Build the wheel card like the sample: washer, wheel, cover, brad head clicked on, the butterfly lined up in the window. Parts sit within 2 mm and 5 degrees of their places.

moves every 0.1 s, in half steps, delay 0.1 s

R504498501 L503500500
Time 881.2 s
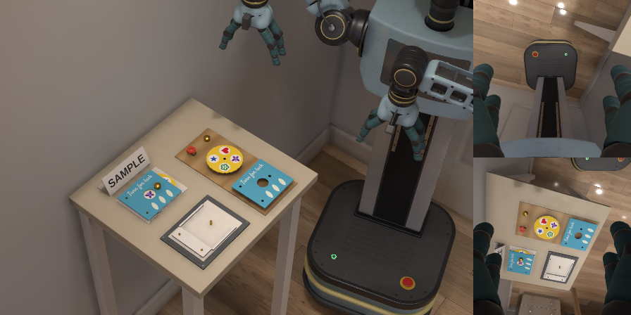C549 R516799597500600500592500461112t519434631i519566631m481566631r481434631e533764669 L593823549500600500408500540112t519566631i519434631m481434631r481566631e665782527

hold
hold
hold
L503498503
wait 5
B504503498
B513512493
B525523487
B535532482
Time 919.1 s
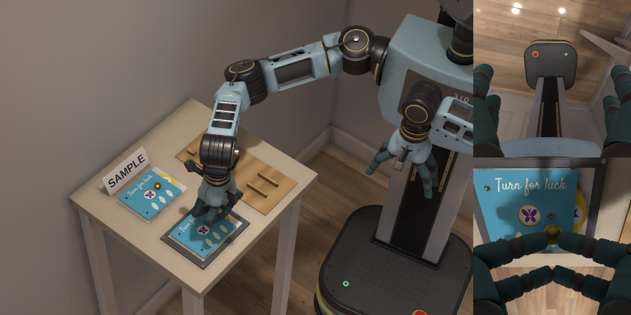C549 R497860523500600500563500578006t519489609i519512610m481506608r481494608e513824595 L596823523500600500412500547112t519566631i519434631m481434631r481566631e666782496

hold
R503510500
R503522500
R501532501
R501534501
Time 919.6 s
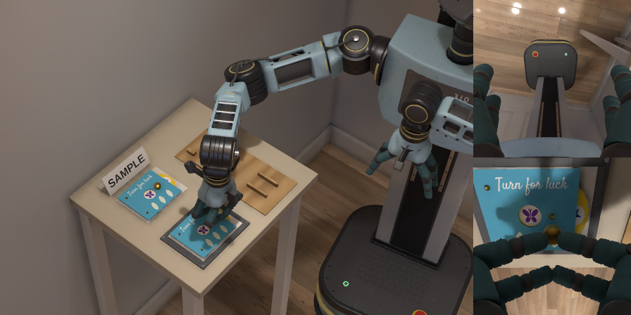C549 R497862523500600500563500578006t519489609i519512610m481506608r481494608e513825596 L596823523500600500412500547112t519566631i519434631m481434631r481566631e666782496

R501536501
R501534501
R501528501
R503522500
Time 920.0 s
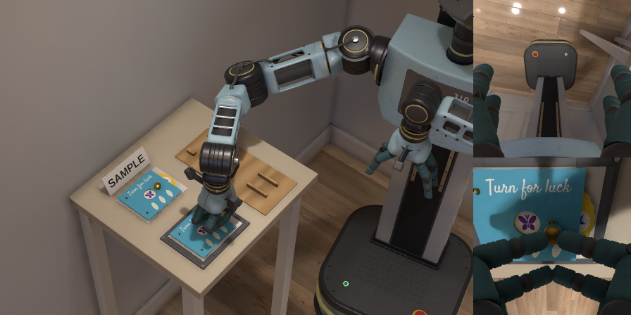C549 R497868523500600500563500578006t519489609i519512610m481506608r481494608e514827597 L596823523500600500412500547112t519566631i519434631m481434631r481566631e666782496

R503516500
R503512500
hold
hold
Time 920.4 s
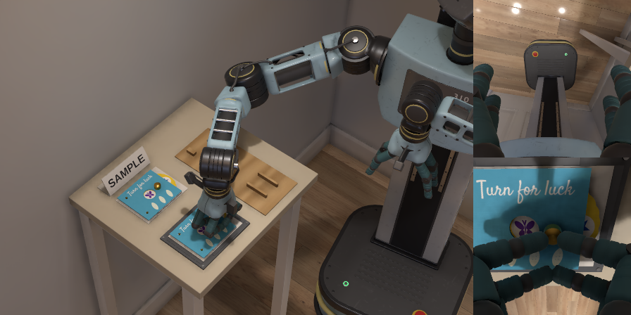C549 R497871523500600500563500578006t519489609i519512610m481506608r481494608e514828597 L596823523500600500412500547112t519566631i519434631m481434631r481566631e666782496

hold
R503506500
R503512500
R504516501
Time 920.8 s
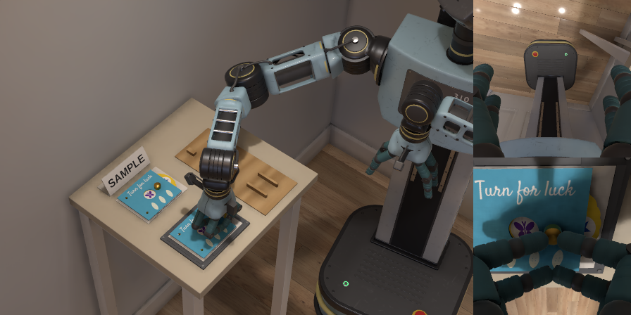C549 R497871523500600500563500578006t519489609i519512610m481506608r481494608e514828597 L596823523500600500412500547112t519566631i519434631m481434631r481566631e666782496

R506520500
R504524498
R504526498
R501528501t500503499i500495498m500498498r500501499
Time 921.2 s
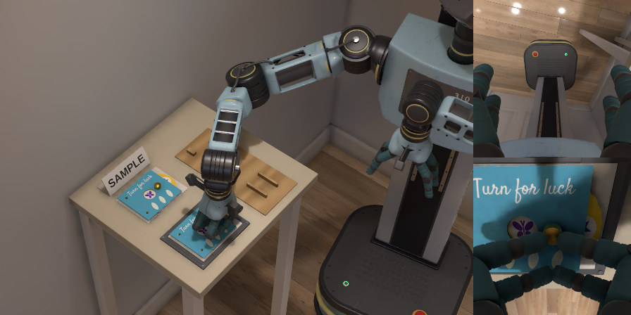C549 R497872522499600500563501578006t519490608i519512608m481506608r481494608e514828596 L597823524500600500412500547112t519566631i519434631m481434631r481566631e666782496

R501528501
hold
R500522503
R500514503
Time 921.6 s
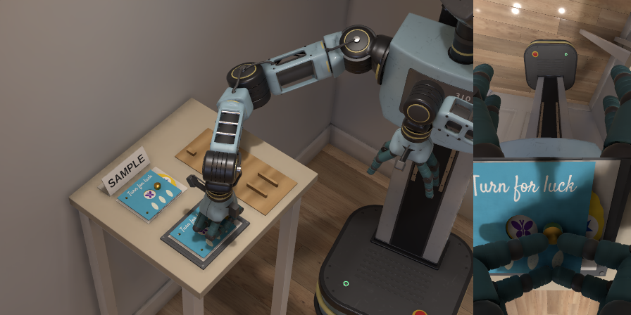C549 R498873522498600500563501578006t519489607i519512606m481506608r481493608e514829596 L597823524500600500412500547112t519566631i519434631m481434631r481566631e666782496

R499506504
R499498504
R499492504
R499490504
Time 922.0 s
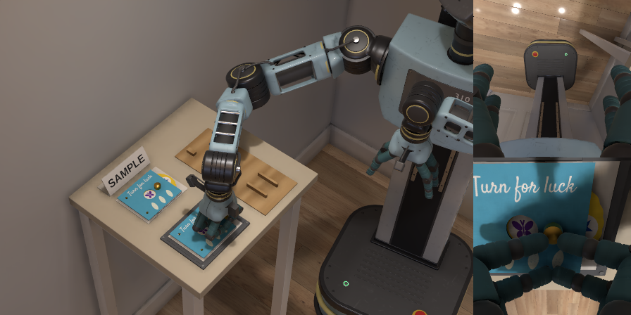C549 R497872522499600500562501578006t519490608i519512608m481506608r481493608e514828596 L596823523500600500412500547112t519566631i519434631m481434631r481566631e666782496

R499490504
hold
hold
hold
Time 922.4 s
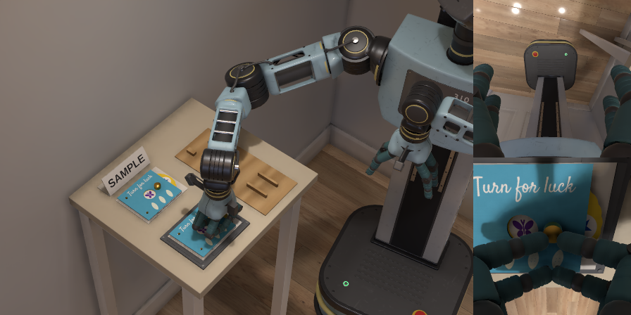C549 R497871523500600500562500578006t519490609i519512609m481506608r481493608e514828597 L596823523500600500412500547112t519566631i519434631m481434631r481566631e666782496

hold
R501500501
R501504501
hold
hold
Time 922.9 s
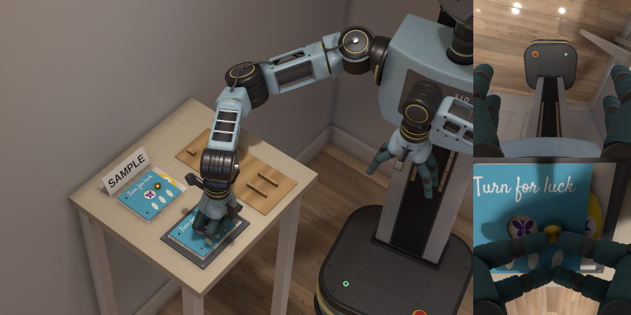C549 R497871523500600500562500578006t519490609i519512609m481506608r481493608e514828597 L596823523500600500412500547112t519566631i519434631m481434631r481566631e666782496

hold
hold
R500498503t500502499i500497498m500499499
R500496503t500499500i500501500m500500501r500500501
R500492503t500498500i500502500m500502500r500498500
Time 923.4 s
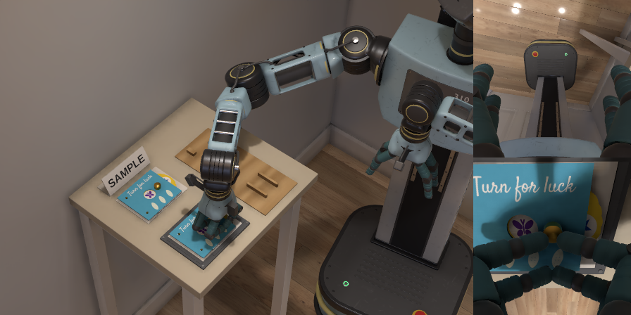C549 R497872522500600500562500578006t519489609i519512609m481507608r481493608e514828597 L596823523500600500412500547112t519566631i519434631m481434631r481566631e666782496

R501488501t500495500i500504500m500504500r500495500
R503478503t500490500i500510500m500512500r500488500
R504466501t500488500i500512500m500516501r500484501
R504448501i500509500m500514501
